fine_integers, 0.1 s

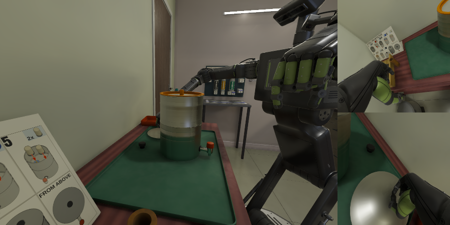R 541 -380 41, 0 0 -100, 100 -7 0, 0, tips 18 36 106, 19 52 108, 7 44 65, -10 41 57, -21 41 52. L 444 295 316, 0 0 -100, -98 18 0, 40, tips 15 -9 124, 14 -85 126, 6 -43 74, -10 -40 66, -21 -39 60. Base. Camera 766 503 359, -28 -93 -23, -96 28 1
54077,-38023,4120,22956,21437,31,0,1761,3618,10645,1898,5192,10826,654,4362,6460,-956,4108,5716,-2136,4095,5240,44383,29514,31582,20138,-24091,13,3978,1533,-933,12443,1449,-8493,12568,628,-4328,7382,-983,-4000,6581,-2138,-3903,5950,0,0,0

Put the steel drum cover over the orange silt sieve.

54094,-38023,5188,22950,21432,56,0,1857,4324,10238,2006,4505,10414,653,4465,6296,-1056,4195,5644,-2138,4185,5060,44388,29481,31592,20137,-24093,21,3961,1615,-940,12440,1449,-8521,12561,629,-4325,7388,-987,-3991,6578,-2072,-3899,5878,4,-6,-3
